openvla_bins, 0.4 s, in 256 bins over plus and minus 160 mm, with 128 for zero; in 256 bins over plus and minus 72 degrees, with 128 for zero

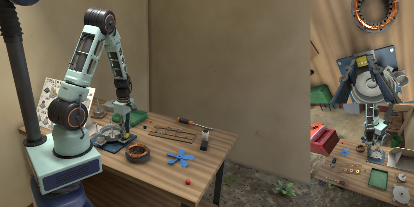R -158 151 1347, 1 92 40, -52 34 -78, 27. Base. Camera 742, 0 -92 -39

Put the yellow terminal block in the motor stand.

128 127 130 128 128 128 39 128 128 128
